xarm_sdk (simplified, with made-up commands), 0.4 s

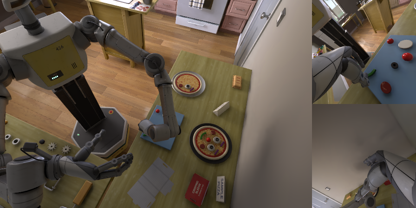R 709 -40 1344, -10 98 -17, 99 10 2, 104, tips 9 -10 133, 25 112 135, 7 113 135, -11 113 131. L 587 175 908, -3 0 -100, 100 -3 -3, 8, tips 17 -33 122, 18 -68 123, 7 -47 80, -11 -43 71. Camera 917 -65 1831, -40 37 -84, 67 74 0
right.set_servo_cartesian([708.7, -40.4, 1344.5, 174.7, -80.2, 101.1])
right.set_gripper_position(850)
right.move_thumb(8.8, -9.9, 133.1)
right.move_index(24.9, 112.2, 134.9)
right.move_middle(6.5, 112.7, 135.3)
right.move_ring(-11.4, 113.1, 131.4)
left.set_servo_cartesian([586.9, 175.1, 908.2, -178.3, 0.1, 88.5])
left.set_gripper_position(69)
left.move_thumb(16.8, -33.1, 122.1)
left.move_index(18.1, -68.2, 123.4)
left.move_middle(6.8, -47.1, 80.2)
left.move_ring(-10.7, -43.5, 71.1)

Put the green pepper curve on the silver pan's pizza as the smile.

right.set_servo_cartesian([708.7, -39.9, 1344.6, 174.4, -80.2, 101.4])
left.set_servo_cartesian([588.2, 169.4, 896.8, -178.7, 0.0, 83.5])
left.set_gripper_position(70)
left.move_thumb(16.5, -33.5, 122.2)
left.move_index(17.8, -67.8, 123.3)
left.move_middle(6.7, -47.6, 79.7)
left.move_ring(-10.7, -43.2, 70.3)
